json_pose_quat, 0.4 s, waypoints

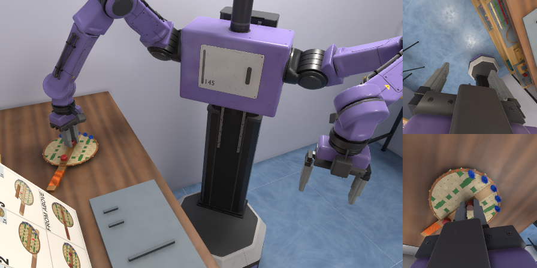R 342 -473 34, 0 0 -100, -99 17 0, 19. L 478 318 225, 0 0 -100, 0 -100 0, 94. Base. Camera 1048 184 712, -79 -22 -58, -31 95 6
{"right": {"position": [0.342, -0.473, 0.034], "rotation": [0.001, 0.645, -0.764, 0.001], "gripper": 0.019}, "left": {"position": [0.478, 0.318, 0.225], "rotation": [0.000, 1.000, 0.000, 0.000], "gripper": 0.094}, "base": [0.000, 0.000, 0.000]}

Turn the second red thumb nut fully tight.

{"right": {"position": [0.342, -0.473, 0.031], "rotation": [0.000, 0.311, -0.950, 0.001], "gripper": 0.000}, "left": {"position": [0.478, 0.317, 0.225]}}
